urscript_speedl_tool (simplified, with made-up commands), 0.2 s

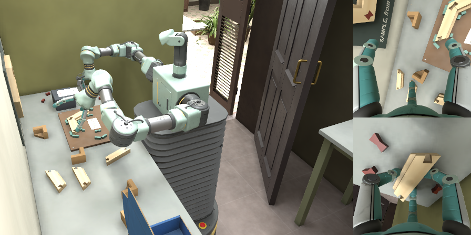R -472 990 1776, 1 100 0, -41 0 91, 50, tips 0 -35 147, 26 18 145, -26 18 145. L -432 824 1250, -64 77 4, 31 21 93, 142, tips 0 82 147, 71 -41 147, -71 -41 147. Base. Camera 1013, 3 55 84, 100 -5 0

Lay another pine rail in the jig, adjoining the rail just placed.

right: speedl(in_tool([0.001, -0.001, -0.069, 0.00, 0.00, 0.00]), a=5)
right: rq_move(193)
right: set_thumb([0.000, 0.000, 0.000])
right: set_index([0.002, -0.008, 0.002])
right: set_middle([-0.002, -0.006, 0.000])
left: speedl(in_tool([0.000, 0.000, 0.000, 0.00, 0.00, 0.00]), a=5)
left: rq_move(0)
left: set_thumb([0.000, 0.000, 0.000])
left: set_index([0.000, 0.000, 0.000])
left: set_middle([0.000, 0.000, 0.000])
set_base([0.000, 0.000, 0.00])
